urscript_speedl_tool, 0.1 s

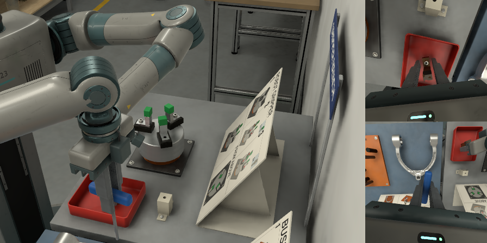R -136 602 579, 0 100 1, 43 -1 90, 17. L -193 845 836, 0 100 0, 7 0 -100, 36. Base. Camera 877, 0 58 81, 100 0 0

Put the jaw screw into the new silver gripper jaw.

speedl(in_tool([0.000, 0.000, 0.000, 0.00, 0.00, 0.00]), a=5) # right
rq_move(255) # right
speedl(in_tool([0.004, -0.007, -0.001, 0.00, 0.00, 0.00]), a=5) # left
rq_move(254) # left
set_base([0.000, 0.000, 0.00])
